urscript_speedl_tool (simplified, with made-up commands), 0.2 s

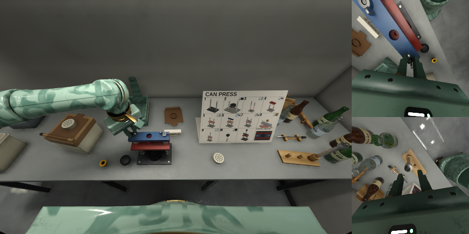R 709 414 218, -1 100 -1, -50 -1 -87, 38. L -179 426 254, -1 100 0, -74 0 -67, 16. Base. Head 0 52. Camera 1427, 0 78 62, 100 0 0

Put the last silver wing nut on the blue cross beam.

right: speedl(in_tool([0.000, 0.000, 0.000, 0.00, 0.00, 0.00]), a=5)
right: rq_move(168)
left: speedl(in_tool([0.000, 0.000, -0.005, 0.01, -0.01, 1.85]), a=5)
left: rq_move(255)
set_base([0.000, 0.000, 0.00])
set_head([0.00, 0.00])
